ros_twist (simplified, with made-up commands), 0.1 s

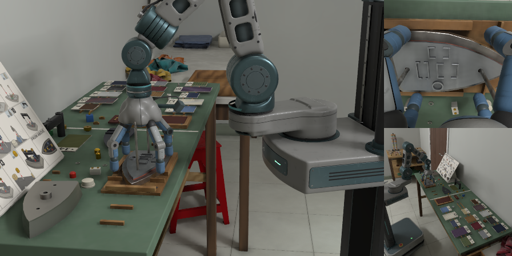R 491 -15 42, 1 0 -100, 89 45 0, 139, tips 0 -80 158, 79 0 158, 0 78 157, -79 0 158. Base. Camera 581 1165 493, -17 -94 -31, -98 19 -2

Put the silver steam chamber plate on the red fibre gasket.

twist: {linear: {x: 0.000, y: 0.000, z: 0.041}, angular: {x: 0.00, y: 0.00, z: 0.00}}
gripper: {position: 0.138}
thumb: {thumb_x: 0.000, thumb_y: 0.000, thumb_z: 0.000}
index: {index_x: 0.000, index_y: 0.000, index_z: 0.000}
middle: {middle_x: 0.000, middle_y: 0.000, middle_z: 0.000}
ring: {ring_x: 0.000, ring_y: 0.000, ring_z: 0.000}
cmd_vel: {linear: {x: 0.000, y: 0.000}, angular: {z: 0.00}}
